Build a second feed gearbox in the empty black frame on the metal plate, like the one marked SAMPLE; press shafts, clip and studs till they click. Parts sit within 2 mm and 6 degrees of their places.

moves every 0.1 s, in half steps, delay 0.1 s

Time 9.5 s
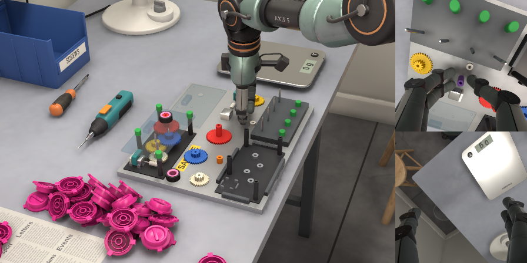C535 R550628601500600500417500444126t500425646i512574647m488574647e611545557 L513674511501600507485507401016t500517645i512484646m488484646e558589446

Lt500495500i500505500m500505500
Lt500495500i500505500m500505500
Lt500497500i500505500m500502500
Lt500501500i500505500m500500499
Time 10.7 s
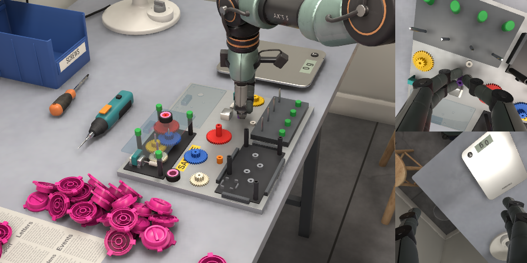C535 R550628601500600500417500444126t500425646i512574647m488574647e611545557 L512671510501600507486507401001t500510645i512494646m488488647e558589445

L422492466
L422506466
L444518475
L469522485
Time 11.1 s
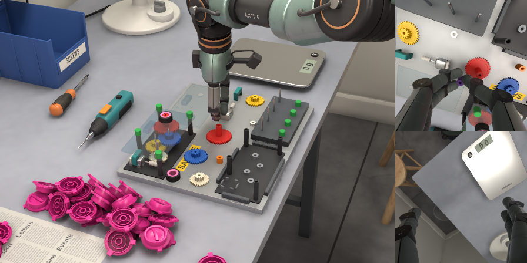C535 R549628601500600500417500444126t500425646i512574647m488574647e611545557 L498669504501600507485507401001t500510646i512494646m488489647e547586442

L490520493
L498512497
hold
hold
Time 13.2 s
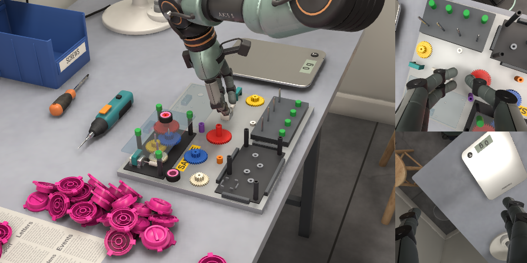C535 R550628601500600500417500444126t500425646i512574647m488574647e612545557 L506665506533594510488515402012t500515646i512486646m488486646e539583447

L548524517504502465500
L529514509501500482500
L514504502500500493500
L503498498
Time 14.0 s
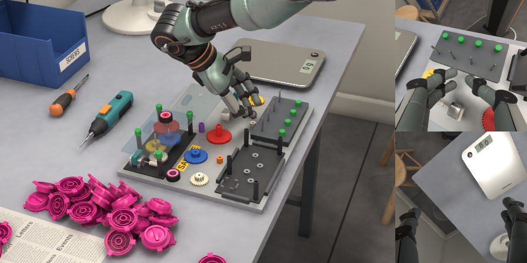C535 R549628601500600500417500444126t500425646i512574647m488574647e612545557 L516671510558580512492520402012t500515646i512486646m488486646e535580462

L502518499
L504514499
hold
Lt500501500
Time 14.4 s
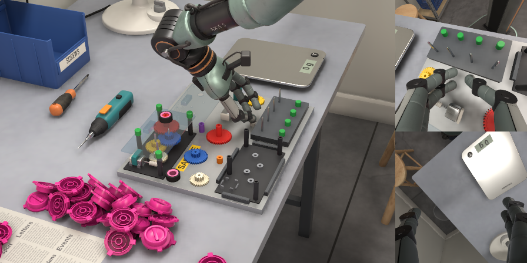C535 R549628601500600500417500444126t500425646i512574647m488574647e612545557 L516673510558580512492520402011t500514645i512486646m488486646e534579465

hold
L502498499t500502500
L494498502
L488498504
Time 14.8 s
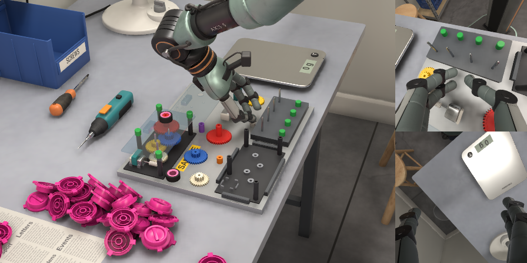C535 R549628601500600500417500444126t500425646i512574647m488574647e612545557 L516673510558580512492520402011t500514645i512486646m488486646e534579465

L489498506t500503501
hold
L500498500
Lt500502501
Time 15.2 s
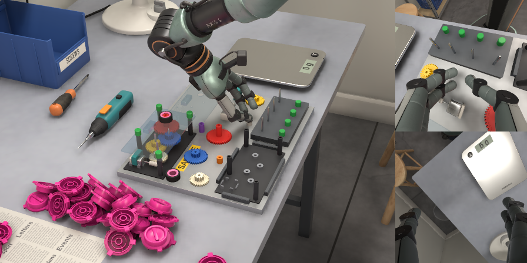C535 R550628601500600500417500444126t500425646i512574647m488574647e612545557 L514673511558580512492520402012t500515645i512486646m488486646e531576469

L502496499t500503501i500499500
L500482500
L502468499t500503501
L503458498t500500501
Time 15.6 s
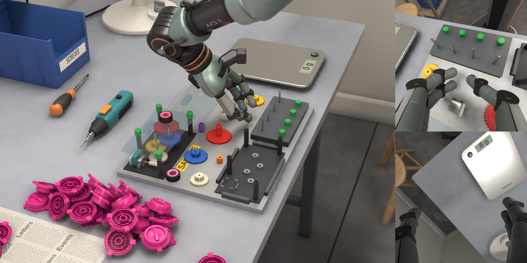C535 R549628601500600500417500444126t500425646i512574647m488574647e612545557 L514672511558580512492520402014t500517646i512486646m488486646e532577467

L505460496t500498500
L504472499
L504486499
hold
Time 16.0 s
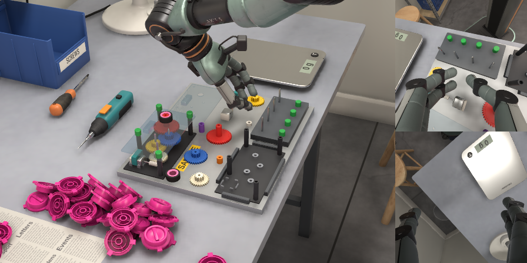C535 R549628601500600500417500444126t500425646i512574647m488574647e611545557 L514665511558581512492520402013t500516646i512485646m488486646e535580459

hold
L503498500
hold
Lm500499500
Lt500508503i500491503m500491503
Lt500523505i500476505m500476505
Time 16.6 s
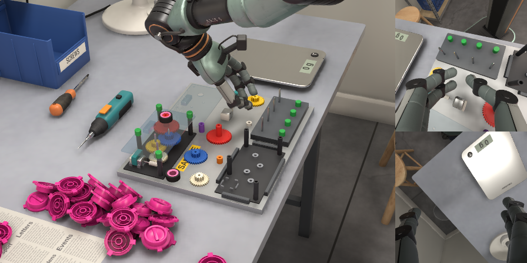C535 R549628601500600500417500444126t500425646i512574647m488574647e612545557 L514665511558580512492520402013t500516646i512485646m488486646e535580459

Lt500544503i500463504m500463504
Lt500545499i500460500m500458500
Li500464496m500469498
Lt500518495i500478496m500481496
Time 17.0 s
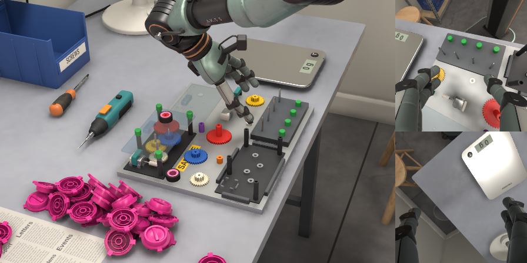C535 R549628601500600500417500444126t500425646i512574647m488574647e612545557 L514665511558580512492520402087t500555651i512451652m488451652e535580459

Lt500510497i500486496m500486496
Lt500507498
hold
Lt500497499i500503499m500503499
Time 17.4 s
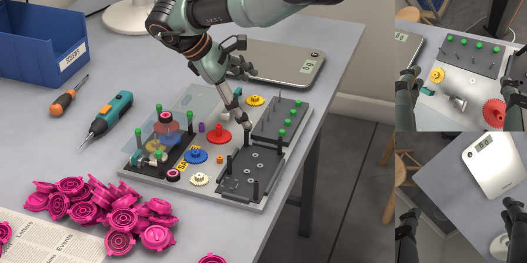C535 R549628601500600500417500444126t500425646i512574647m488574647e612545557 L514665511558580512492520402126t500574646i512427647m488428647e535580459

L502496499t500488500i500511500m500511500
L502494499i500512500m500511500
L503492500t500490499i500511499m500510499
L504490499t500493499i500511499m500510499
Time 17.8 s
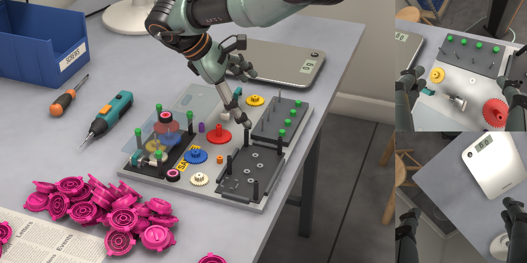C535 R549628601500600500417500444126t500425646i512574647m488574647e612545557 L514665511558580512492520402112t500565646i512437647m488436647e535580459

L503492498500500503500t500494500i500511500m500511500
L503494498499502506500t500494500i500513500m500512500
L503496498499502506500t500493500i500513496m500512498
L504498499499502508500t500492500i500512492m500512494
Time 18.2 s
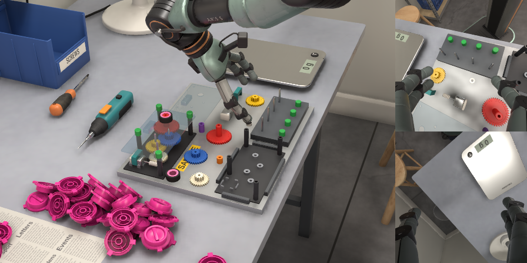C535 R549628601500600500417500444126t500425646i512574647m488574647e611545557 L514664511557582512491520402090t500557646i512450647m488449647e535581457

L504500499499502508500t500492500i500514485m500513487
L504502499499502508500t500492498i500511488m500512486
L503502498497502510500t500491494i500510492m500510490
L503504498498502511500t500490491i500510498m500510496
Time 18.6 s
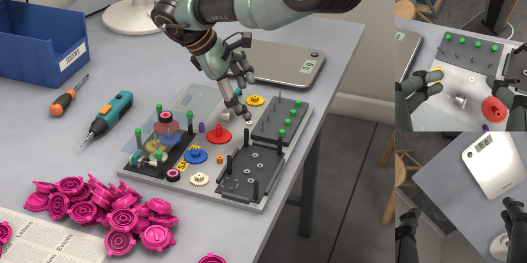C535 R549628601500600500417500444126t500425646i512574647m488574647e612545557 L514664511552585510489519402063t500548645i512468633m488467635e537582456

L502504499500502513500t500489487i500512499m500510499
L503504498498504514500t500489489i500511500m500512500
L505504496497504512500t500491493i500505500m500505500
L503506498497502512500t500493497i500503500m500505500
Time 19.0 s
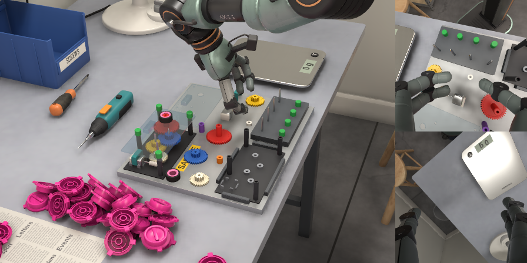C535 R549628601500600500417500444126t500425646i512574647m488574647e612545557 L514666510545589508486516402036t500533632i512481631m488479631e540583453

L503506498498502511500t500494500
L504506499500504513500t500495500
L504506499500504513500t500493500i500501500
L503506498498502514500t500494500m500501500
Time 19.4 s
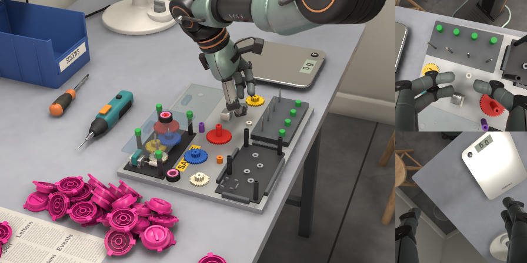C535 R549628601500600500417500444126t500425646i512574647m488574647e612545557 L514668510538592506482514403025t500525630i512483631m488483631e543585452

L503506498498502514500t500494500
L503506498498504514500t500499499i500501499m500501499
L505506496498504511500t500499499i500502499m500502499
L503506498498502511500i500501500m500501500
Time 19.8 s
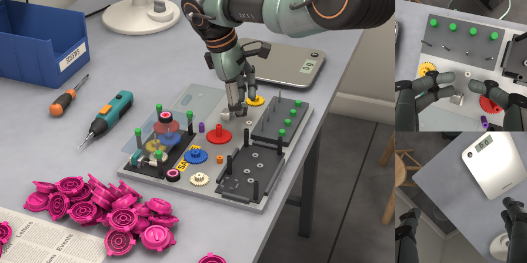C535 R549628601500600500417500444126t500425646i512574647m488574647e612545557 L514670510529596504479510403018t500519630i512484630m488484631e547586451

L503506498498502514500t500498500i500501500m500501500
L503506498498504514500i500499501m500499501
L506508498500504513500m500499500
L503508498500502513500
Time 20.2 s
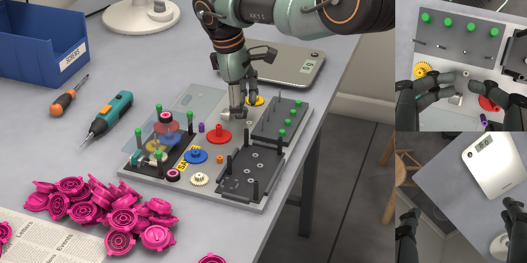C535 R549628601500600500417500444126t500425646i512574647m488574647e611545557 L514671509521598502476507403016t500518629i512485630m488485630e551587450

L503506498500502513500
L503506498498502511500
L505506496498502511500
L503506498498502511500
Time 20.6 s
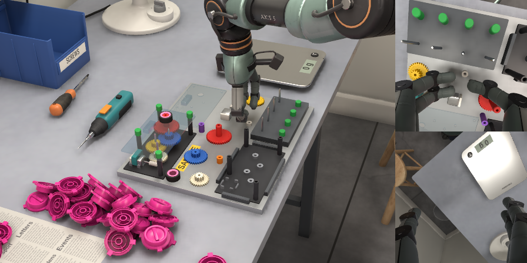C535 R549628601500600500417500444126t500425646i512574647m488574647e611545557 L514673509512599501474504404016t500517629i512484631m488484630e554588449

L503504498499504508500
L504504499500502507500
L503504500500502507500
L502504499500502507500
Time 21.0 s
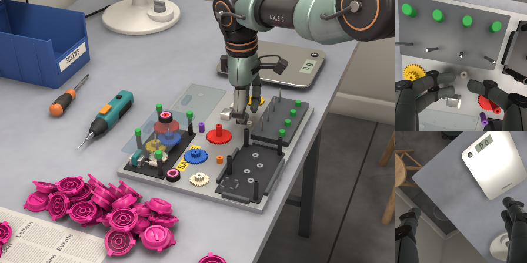C535 R550628601500600500417500444126t500425646i512574647m488574647e611545557 L514675509506600501472502404016t500517629i512484631m488484630e557589449

L502502499500502507500
L503502498499502506500
L503502498499500506500
hold
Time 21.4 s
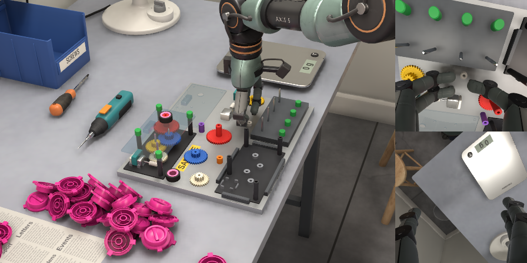C535 R549628601500600500417500444126t500425646i512574647m488574647e611545557 L514676508502600500471501404016t500517629i512484631m488484630e559589449

L502500499500500503500
L503498500
hold
hold
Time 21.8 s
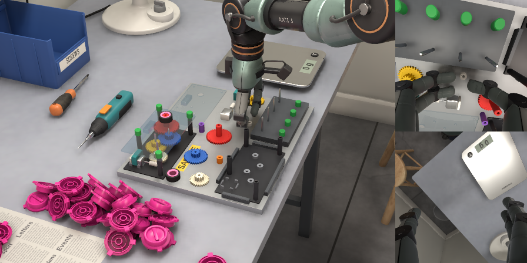C535 R550628601500600500417500444126t500425646i512574647m488574647e611545557 L514676508500600500471500404016t500517629i512484631m488484630e560589449

L502506496
L501512494
L500514497
L500512500
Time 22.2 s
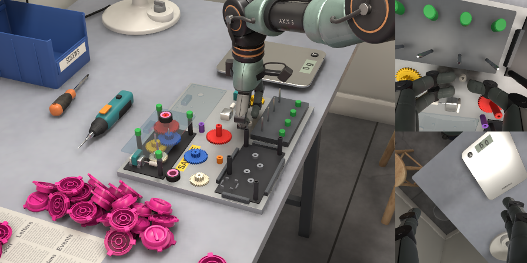C535 R550628601500600500417500444126t500425646i512574647m488574647e611545557 L514678508500600500471500404016t500517629i512484631m488484630e560589449

hold
hold
L502500499
hold
Lt500496500i500504500m500504500
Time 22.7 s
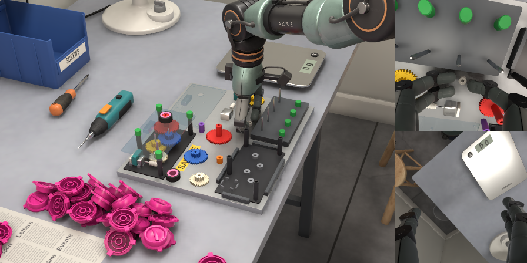C535 R550628601500600500417500444126t500425646i512574647m488574647e611545557 L514680508500600500471500404016t500517629i512485630m488484630e559589450

Lt500495500
Li500505500m500505500
Lt500496500i500505500m500505500
hold
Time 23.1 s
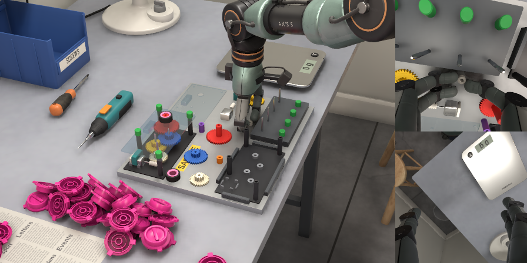C535 R550628601500600500417500444126t500425646i512574647m488574647e611545557 L514680508500600500471500404007t500513629i512488630m488488630e559589450

Lt500497500i500505500m500505500
Lt500502500i500499500m500505500
Lm500505500
Lt500499499i500501499m500499500
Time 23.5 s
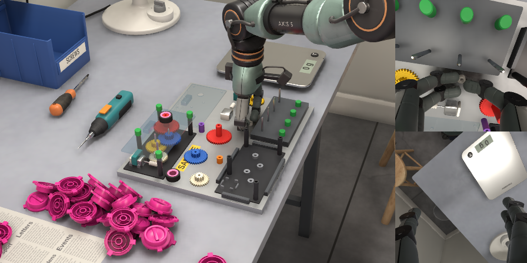C535 R550628601500600500417500444126t500425646i512574647m488574647e611545557 L514679508500600500471500404004t500512629i512489631m488494630e559589450

Li500502500m500498500
hold
hold
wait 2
L503496498
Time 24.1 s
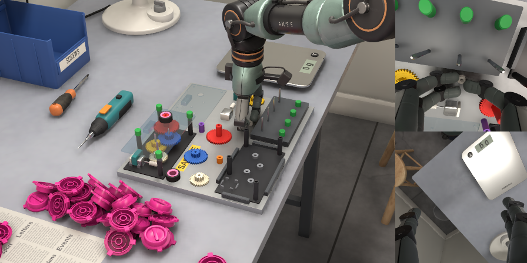C535 R550628601500600500417500444126t500425646i512574647m488574647e611545557 L514680508500600500471500404004t500512629i512489630m488493630e559589450

L502478496
L502458493
L499440471500502500500
L500438443
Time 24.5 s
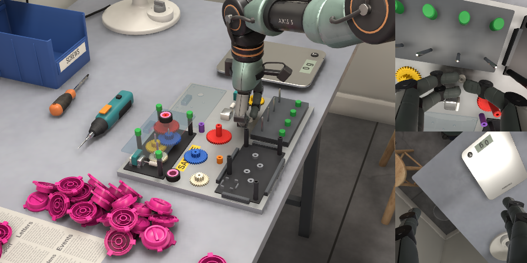C535 R549628601500600500417500444126t500425646i512574647m488574647e611545557 L514676508500600500471500404004t500512629i512489631m488493630e560589447

L495450416500504500500i500502499
L495468399500504500500
L492484392500504500500
L493496393500504500500
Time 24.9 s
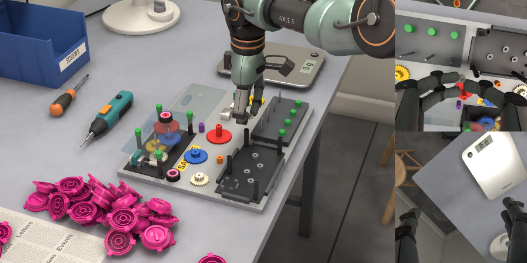C535 R550628601500600500417500444126t500425646i512574647m488574647e611545557 L513666493499600500468500405003t500512629i512490631m488493630e558586429

L494516402500504500500
L498532417500504500500
L499544446
L500544477
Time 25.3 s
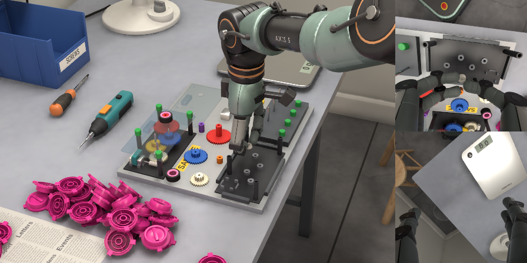C535 R550628601500600500417500444126t500425646i512574647m488574647e611545557 L512669472499600500466500406003t500512629i512490631m488493630e553578412

L500528497
L502510499
hold
hold
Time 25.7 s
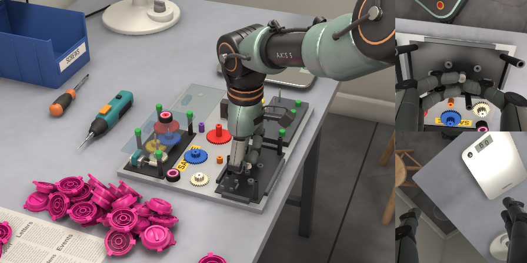C535 R550628601500600500417500444126t500425646i512574647m488574647e612545557 L511675470500600500465500406003t500512629i512490631m488493630e554579413

hold
L500500500
L497502500502500499500
L498502501
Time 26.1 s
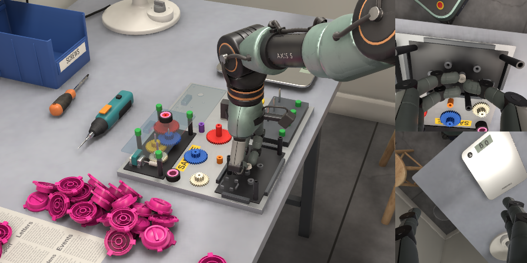C535 R550628601500600500417500444126t500425646i512574647m488574647e611545557 L511675469499600500465500406003t500512629i512490631m488493630e554579414

L500502500
L502504499
L502506499
L503504500
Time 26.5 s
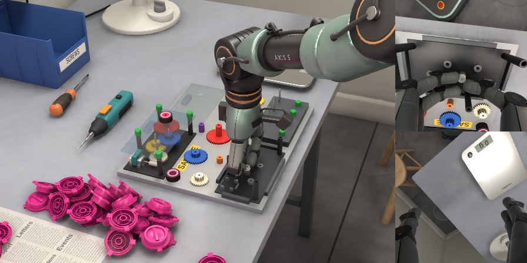C535 R550628601500600500417500444126t500425646i512574647m488574647e611545557 L511676470500600501465501406003t500512629i512490631m488493630e554579414

hold
hold
Lt500499500
Li500501500
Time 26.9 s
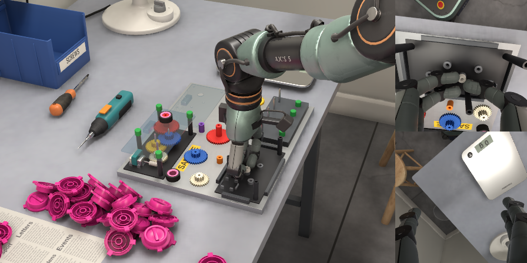C535 R550628601500600500417500444126t500425646i512574647m488574647e611545557 L511677470500600501465501406003t500512629i512490631m488493630e554579415

Lt500501500i500499500m500499500
Lt500503500i500498500m500497500
Lt500504500i500497500m500497500
Lm500496500
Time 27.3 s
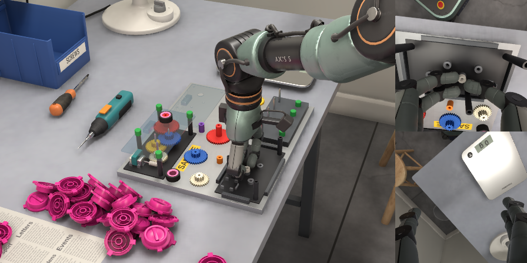C535 R550628601500600500417500444126t500425646i512574647m488574647e611545557 L511677470500600501465501406006t500513629i512489631m488491630e554579415

Lt500501500m500496500
hold
L503494500t500499500
L504478505500506500500
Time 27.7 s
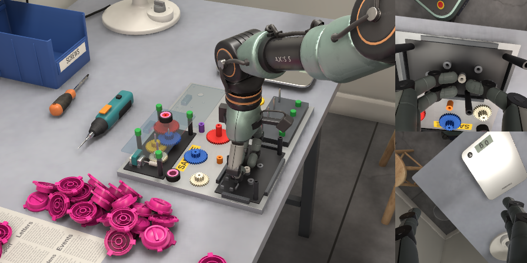C535 R550628601500600500417500444126t500425646i512574647m488574647e611545557 L511677470500600501465501406011t500515629i512487631m488487630e554579415

L506458511500514500500
L511438524500526500500
L513426538500538500500
L513434535500538500500
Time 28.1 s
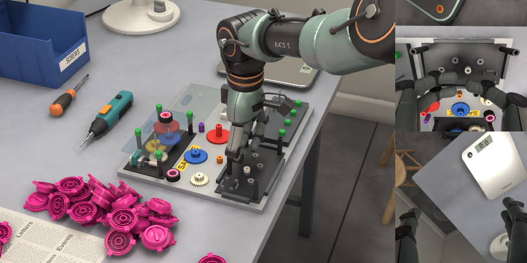C535 R550628601500600500417500444126t500425646i512574647m488574647e611545557 L512668473500600501453501412011t500514629i512487631m488487630e553578412

L510448527500530500500
L508472514500516500500
L503488508
hold
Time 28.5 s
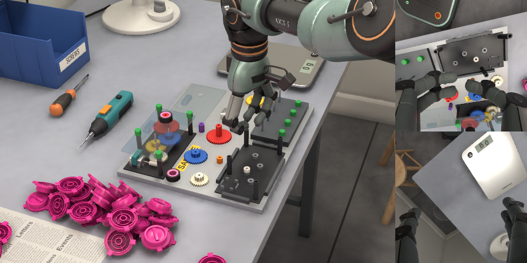C535 R550628601500600500417500444126t500425646i512574647m488574647e612545557 L513659478500600501438501421011t500514629i512487631m488487630e552577412

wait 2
Lt500502503i500498502m500498503
Lt500515512i500485511m500485512
Lt500534518i500463518m500463518
Lt500549514i500451514m500451514
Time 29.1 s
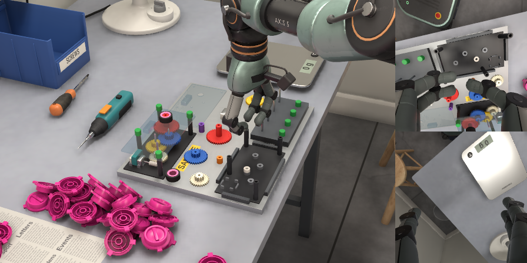C535 R550628601500600500417500444126t500425646i512574647m488574647e611545557 L513659478500600501438501421018t500518634i512483635m488483635e552577412

Lt500543505i500456504m500456504
hold
Lt500513497i500487497m500488497
Lt500506498
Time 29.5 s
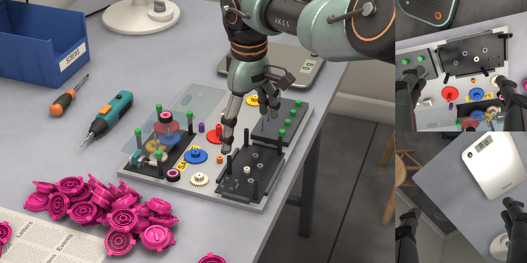C535 R550628601500600500417500444126t500425646i512574647m488574647e611545557 L513659478500600501438501421121t500569647i512431648m488431648e552577412

hold
L504498502t500496500i500504500m500504500
L509500518500500497500t500488500i500512500m500512500
L514502542500500493500t500488500i500512500
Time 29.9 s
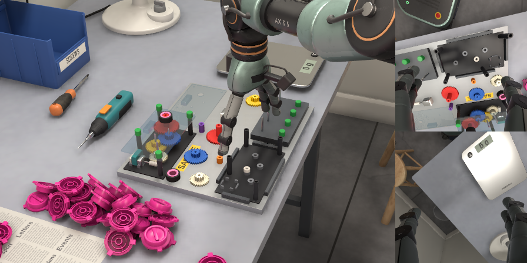C535 R550628601500600500417500444126t500425646i512574647m488574647e611545557 L513659479500600501438501421126t500574646i512427647m488428647e552577412

L521506569499500488500t500490499i500511499m500510499
L528510584498500487500t500493500i500511500m500511500
L526508578497502490500t500495500i500512500m500511500
L520506557500502493500t500495500i500512500m500512500
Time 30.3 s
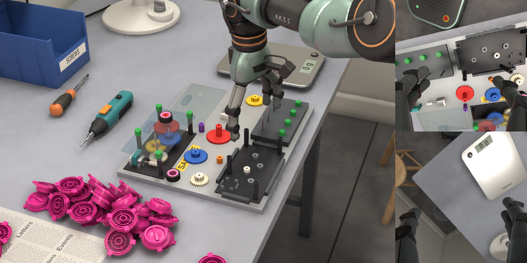C535 R550628601500600500417500444126t500425646i512574647m488574647e612545557 L517661491508600500439505421099t500559646i512443646m488443647e556585426

L511502529499500496500t500494500i500512500m500511500
L506500511t500493500i500512500m500512500
Lt500492500i500512500m500512500
Lt500491500i500512500m500512500
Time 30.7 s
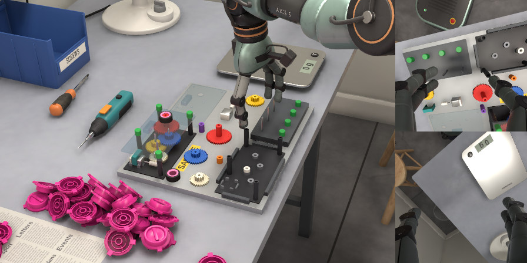C535 R549628601500600500417500444126t500425646i512574647m488574647e611545557 L520662499512599499438507422078t500553646i512457647m488457647e558587435

Lt500491500i500512500m500512500
Lt500491500i500512500m500512500
Lt500490500i500512500m500512500
Lt500488500i500512500m500513500
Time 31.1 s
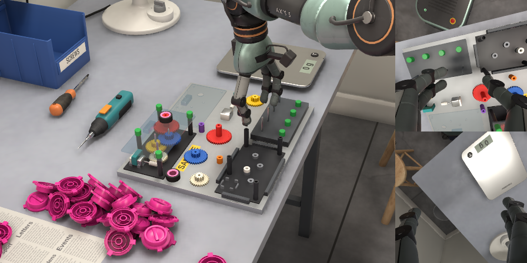C535 R549628601500600500417500444126t500425646i512574647m488574647e611545557 L520662499512599499438507422054t500542646i512471647m488471647e558587435

Lt500488500i500511500m500511500
Lt500487500i500505500m500506500
Lt500487500i500504500m500504500
Lt500490500i500501500m500501500
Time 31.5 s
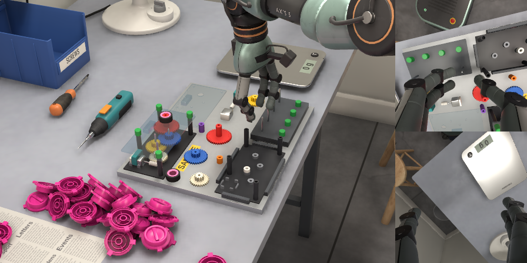C535 R549628601500600500417500444126t500425646i512574647m488574647e611545557 L520662499511599499438507422027t500528646i512484647m488484647e558587435

Lt500498499i500504499m500503499
Lt500495500i500501500m500501500
L502500499t500496499i500502499m500503499
hold
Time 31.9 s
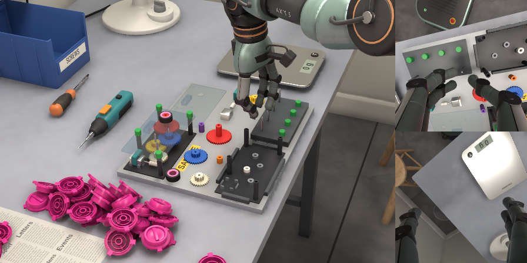C535 R550628601500600500417500444126t500425646i512574647m488574647e611545557 L520662499511599499438507422016t500519646i512486646m488486647e558587435

Lt500498500i500499500m500499500
Lm500499500
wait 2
L504500499
L503502498
L503512498
